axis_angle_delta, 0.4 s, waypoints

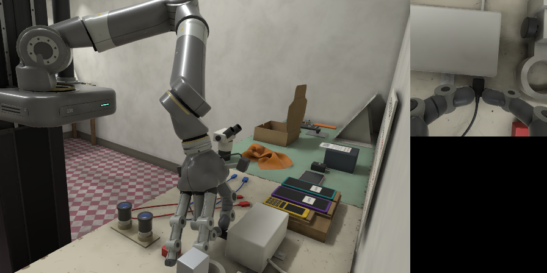R 610 -61 800, 37 -3 -93, -15 -99 -2, 9, tips 0 -17 159, 30 126 155, 0 15 160, -30 126 155. Camera 751 -535 1146, -36 89 -28, 92 39 7

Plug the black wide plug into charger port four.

position: 1.0 -0.2 0.0; rotation: -0.19 -0.90 -0.39 0.4; gripper: 0.0; thumb: 0.0 1.7 -1.2; index: 0.0 -0.1 0.0; middle: 0.0 -2.6 -1.7; ring: 0.0 0.0 0.0
